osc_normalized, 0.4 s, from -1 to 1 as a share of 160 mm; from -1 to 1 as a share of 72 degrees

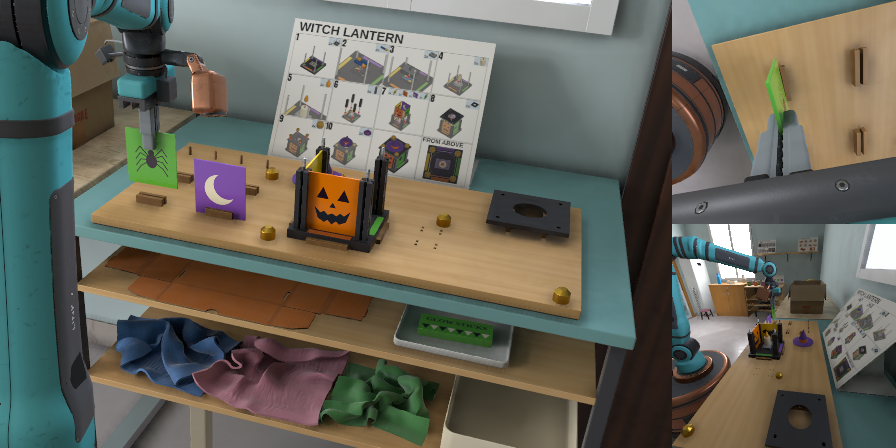R 651 220 135, 4 0 -100, 100 8 4, 2. Camera -422 -457 607, 86 27 -44, 33 -94 7

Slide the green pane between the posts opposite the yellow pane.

[0.081, -0.459, 0.342, 0.001, 0.008, 0.240, 1.00]
